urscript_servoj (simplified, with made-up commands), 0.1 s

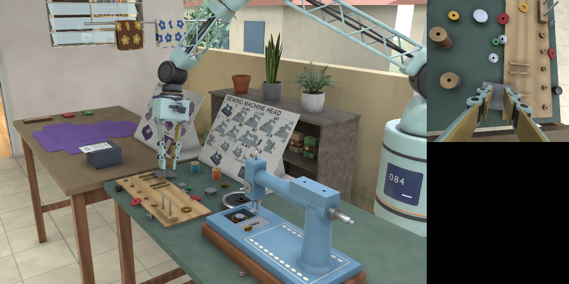R joints 49 57 84 27 43 25, 701 -603 56, 23 22 -95, 97 -10 21, 28. Torso joints 164. Base. Camera 1348 634 610, -54 -78 -32, -82 57 -1
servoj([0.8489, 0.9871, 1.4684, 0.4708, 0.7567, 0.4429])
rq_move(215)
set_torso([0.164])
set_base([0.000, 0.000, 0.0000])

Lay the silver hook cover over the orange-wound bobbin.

servoj([0.8470, 1.0020, 1.4631, 0.4771, 0.7459, 0.4373])
rq_move(221)
set_base([0.000, 0.000, 0.0001])
